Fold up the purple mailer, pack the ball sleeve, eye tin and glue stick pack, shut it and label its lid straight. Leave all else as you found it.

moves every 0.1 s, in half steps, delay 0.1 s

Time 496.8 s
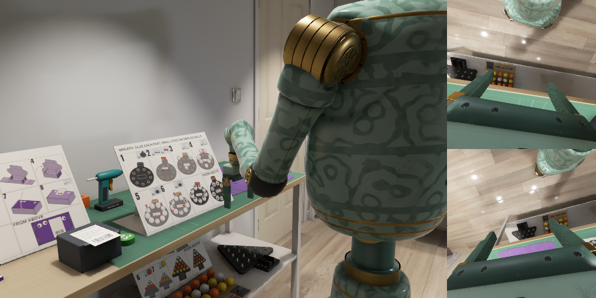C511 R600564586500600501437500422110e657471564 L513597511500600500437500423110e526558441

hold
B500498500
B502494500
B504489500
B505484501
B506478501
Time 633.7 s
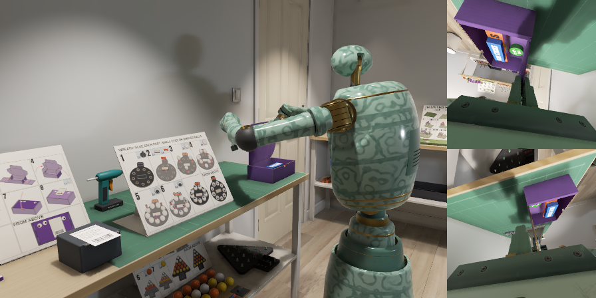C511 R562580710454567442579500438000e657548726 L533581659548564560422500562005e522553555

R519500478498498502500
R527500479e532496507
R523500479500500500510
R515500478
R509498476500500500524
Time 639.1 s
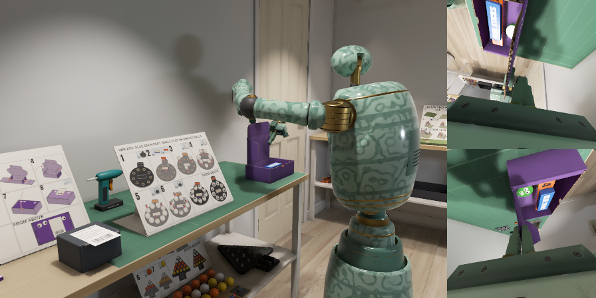C511 R556580691454563438580500440005e654551724 L539557680530587540420500560000e528526588

L527504471500504500500
L527504477
L524510481
L524514481
L524522483
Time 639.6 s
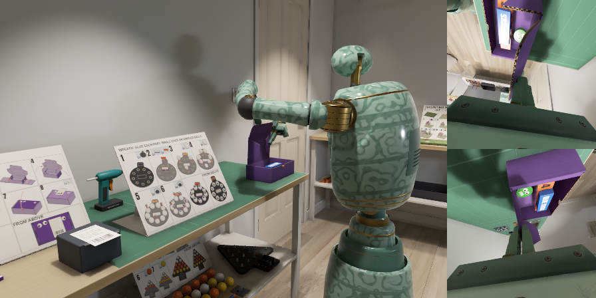C511 R557580691454563438581502442005e654551724 L545558673530586540421499562000e525526581

L522528483
L520534484
L516536488
L510530492
L504524496
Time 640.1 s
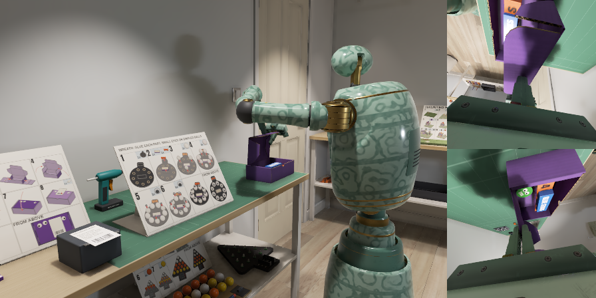C511 R557580691454564438582502442005e654551724 L550564670530586540421499561000e523530577

L500518500
L500512500
L502502498
L502494498
L498484502
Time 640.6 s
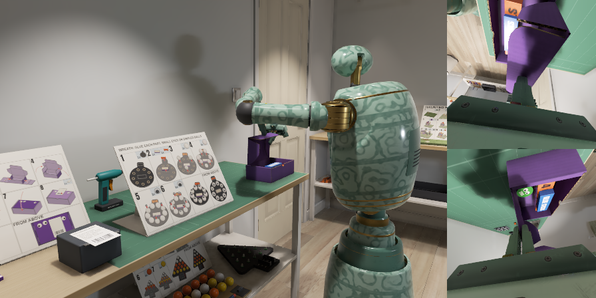C511 R556580691454563438581501442005e654551724 L550565669531586540421499562000e523531577

L494478506
L496482506
hold
hold
hold
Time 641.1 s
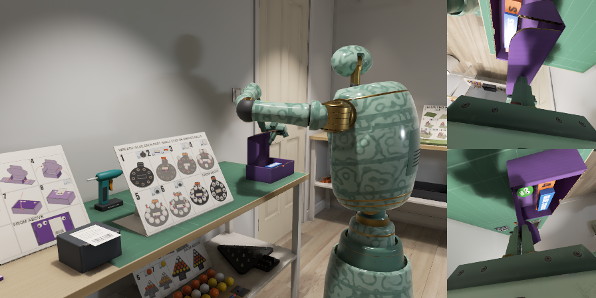C511 R556580691454563438581501441005e654551724 L549561670531587539422500562000e524528578

hold
R498504502502504498512
R498500500502508498525
R504498500
R516498500502502498517
R528498509
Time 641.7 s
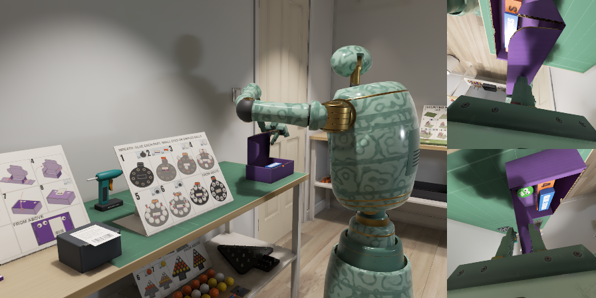C511 R557580691452564440579500438044e655551725 L549562670531587539422500562000e524528578

R536500517
R535500527e536492509
R531500533
R529500535
R525500537502500498469 L504502496
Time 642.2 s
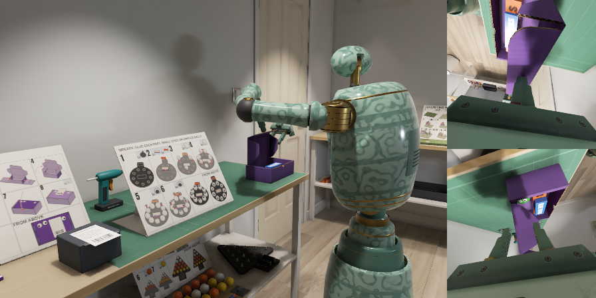C511 R565580697453564440579500438047e663549727 L549562670531587539422500562000e524529578

R511502542510500492500 L522510483
R491508548520500484460 L541520467
R471526537527500479485 L553530457
R457542525531500475500 L555540455
R458546509527500479500 L553546457
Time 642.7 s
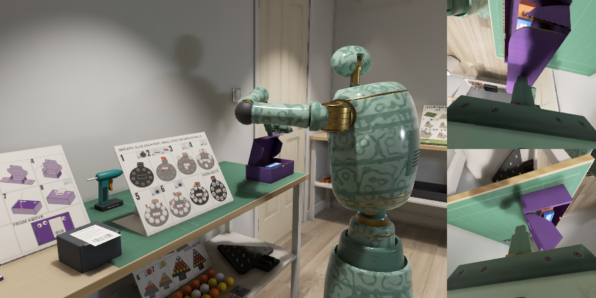C511 R564584708461578451579500438000e659546727 L558566663531587540421500562000e522530573

R466538495520500486500 L549550461
R482522494 L543558465
R494506498504502498500 L539562469
L527546479
R496500496502500500500 L514526488
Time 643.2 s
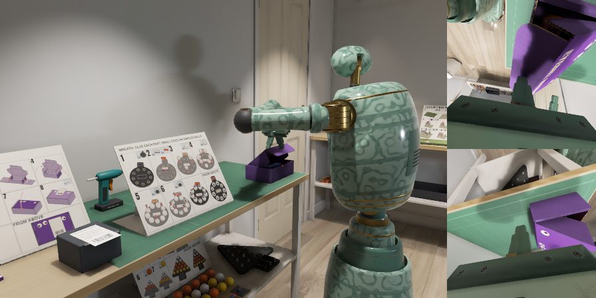C511 R558591708469586461578500438000e647545724 L570581654531586540421500562000e521538568

R484508480 L506512494
R471518459
R459526443502500498500e456504481
R450528433
R446528427504500498500
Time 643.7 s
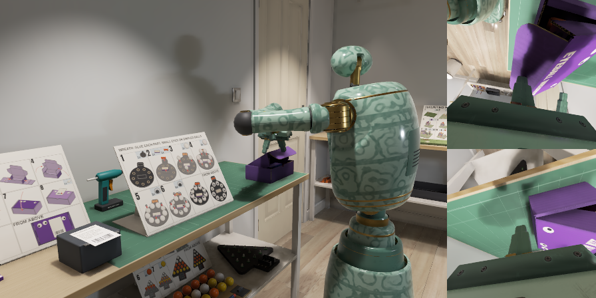C511 R550595699470587462579500438000e641546721 L571583653531587539421500562000e521540567

R450530427
R460524433
R473518441502500500500
R483512454
R491508466 L500502500
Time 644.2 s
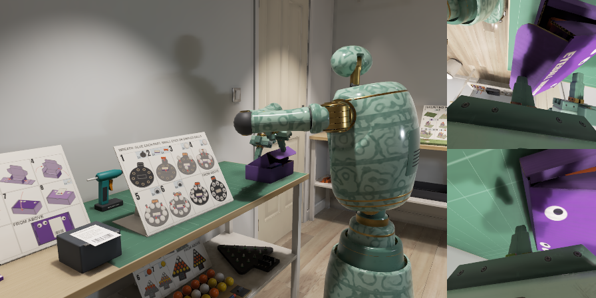C511 R539602681471588463579500439000e627549713 L571583653531587539421500562000e521540567

R500504480 L496504504502496504500
R506500488 L492506506506494508500
R508498494 L492508508508492510500
L490510508510490512500
R504498494 L488510508510490514500e500498498
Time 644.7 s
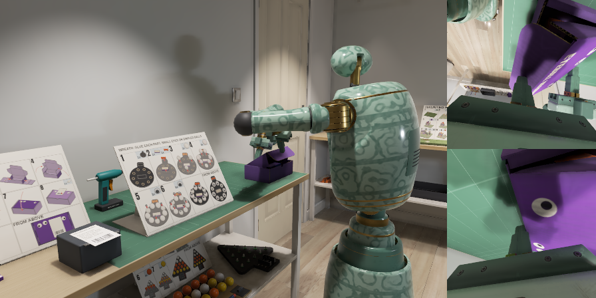C511 R539602677470588464579501438000e626549712 L570584654524586544419493558000e521540567

L488512508510490514500
L490510508510490514500
L492510506510490512500
hold
L496502502504498504500
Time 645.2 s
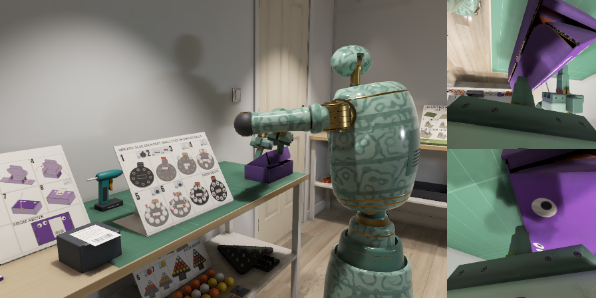C511 R539602677470588464578501438000e627549712 L568587656511584553416479550000e521541567

hold
L496502502
hold
L494510502
L494518502500498500500
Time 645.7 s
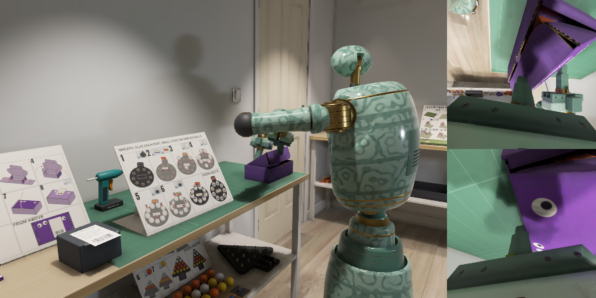C511 R539602677470588464578501438000e627549712 L568587656510583554416478550000e521541566

L496520500
L498520500
L500524498
L500530498500498502500
L502532496
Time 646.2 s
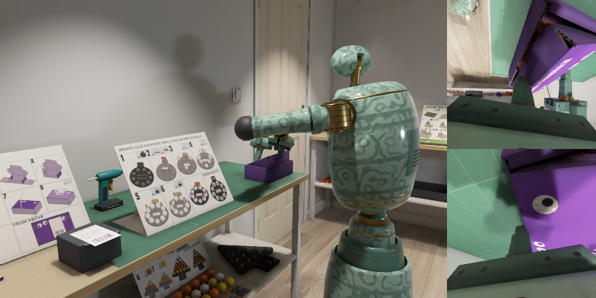C511 R539602677470588464578501438000e627549712 L569592655510583554416478549000e522545566

L502530496
L500520498
hold
hold
hold
hold
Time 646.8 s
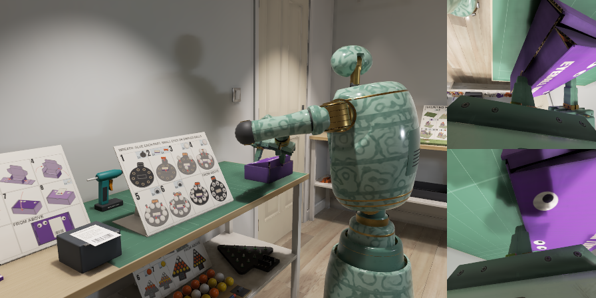C511 R539602677470588464578501438000e627549712 L570597654510583554416478549000e522549565

L496506502
L496512502
L494516502
R502498496 L494514502
R494498504 L494508502
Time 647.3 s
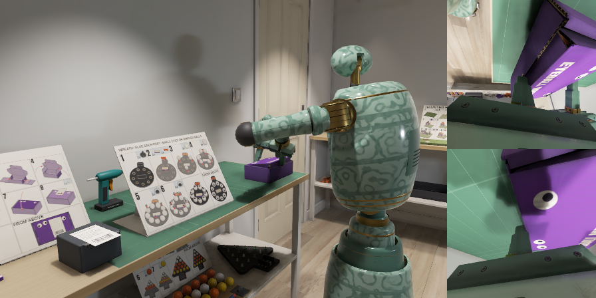C511 R539602677470588464578501438000e627549712 L570600654510584554416478549000e522550565

R486494510
R486472512496500500500
R496446512496500502500
R520432498496498504500e519464522
R544434483
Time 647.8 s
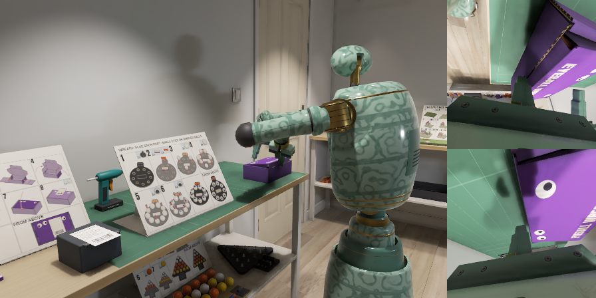C511 R537595680470587462579500438000e625547711 L569600655509584554416478549000e523551565

R563452469498500500500
R573474460
R567496458
R557512459
R545518467
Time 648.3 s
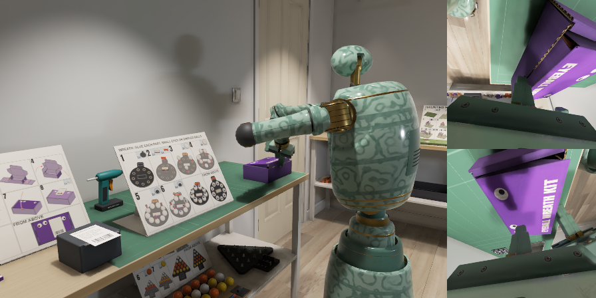C511 R554587671469587461579501438000e637541720 L569600655509584554416478549000e523551565

R533518475
R520520482
R512520488
R506512496
hold
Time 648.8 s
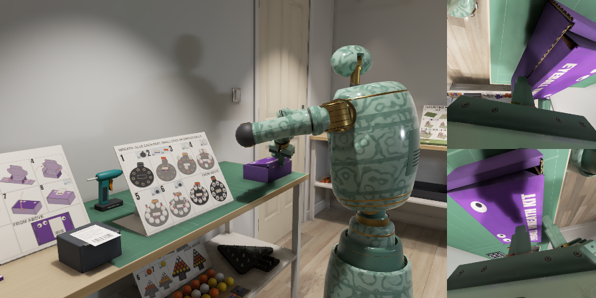C511 R560592666469587461579500438000e641543721 L569600655509584554416478549000e523551565

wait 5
L502498498
hold
hold
hold
R494500502 L502488498
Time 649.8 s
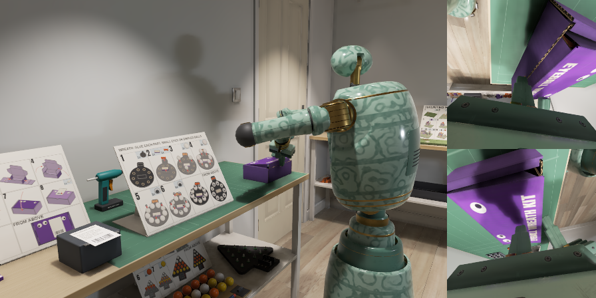C511 R560592666469587461579500439000e641544721 L569600654509584554416478549000e523551565

R490502504 L506478494
R494506502 L510478490
R500510500 L514478486500500500510
R504516498 L505462476500500500507
R504520496 L489442464500500502509
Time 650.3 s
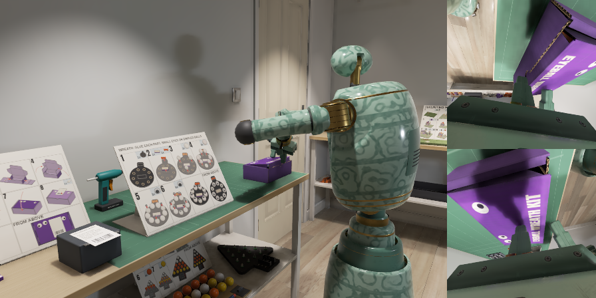C511 R559594666469587461579500439000e640545721 L571596653509584554415478548000e522548565

R504522496 L467426459500500506500
R502524496 L445418459498498514513
R502520498 L417428466497494528500
R502514500 L393442475497492544512
L383446475497490552500
